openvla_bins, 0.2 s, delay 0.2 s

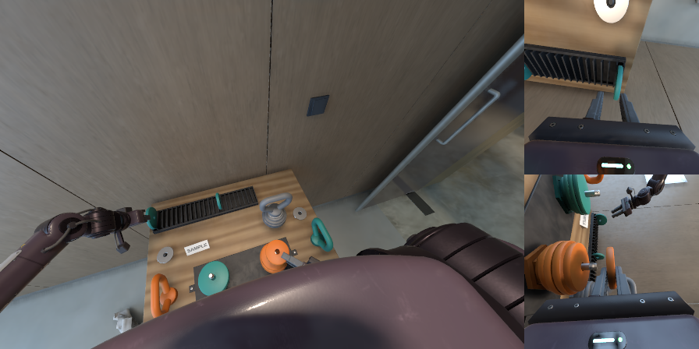R 81 293 621, -87 -38 33, -4 -60 -80, 14. L -480 181 702, -8 20 98, -95 29 -14, 30. Base. Camera 822, 0 -60 -80

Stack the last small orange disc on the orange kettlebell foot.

128 128 129 127 126 129 0 127 128 129 127 127 129 69 128 128 128
